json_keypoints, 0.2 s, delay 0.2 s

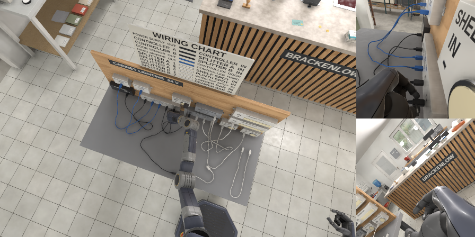R 398 -445 179, 34 93 -14, 94 -35 0, 18, tips 15 23 124, 15 70 125, 6 43 74, -10 40 66, -22 39 60. L 698 535 89, 63 15 -77, 33 -94 9, 1, tips 7 -38 123, 16 -62 126, 7 -45 63, -11 -43 56, -22 -42 51. Base. Camera 247 351 1402, 30 10 -95, 34 -94 0
{"right": {"points": [357.0, -556.1, 196.5, 380.2, -438.0, 179.4, 416.2, -451.3, 179.5], "thumb": [14.8, 23.4, 123.8], "index": [15.3, 70.3, 125.1], "middle": [6.2, 43.2, 74.2], "ring": [-9.9, 39.9, 65.9], "little": [-21.6, 38.8, 59.7]}, "left": {"points": [622.6, 517.1, 180.8, 701.2, 525.2, 89.8, 694.3, 544.7, 88.0], "thumb": [7.1, -37.8, 123.0], "index": [15.6, -62.4, 126.1], "middle": [6.7, -44.8, 62.9], "ring": [-10.5, -43.1, 55.8], "little": [-21.9, -42.0, 50.9]}, "base": [0.0, 0.0, 0.000]}

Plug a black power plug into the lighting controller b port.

{"right": {"points": [356.6, -556.2, 196.4, 379.9, -438.2, 179.4, 415.7, -451.5, 179.5], "thumb": [14.7, 22.8, 123.4], "index": [15.2, 70.0, 125.0], "middle": [6.1, 43.4, 74.5], "ring": [-10.0, 39.8, 65.0], "little": [-21.4, 38.8, 59.7]}, "left": {"points": [568.5, 522.9, 202.2, 649.3, 514.2, 111.7, 640.3, 552.4, 108.6], "thumb": [13.0, -23.4, 123.9], "index": [14.5, -70.6, 125.6], "middle": [6.7, -43.7, 70.1], "ring": [-10.5, -41.1, 59.8], "little": [-21.0, -39.0, 55.0]}, "base": [-0.1, 0.1, 0.001]}
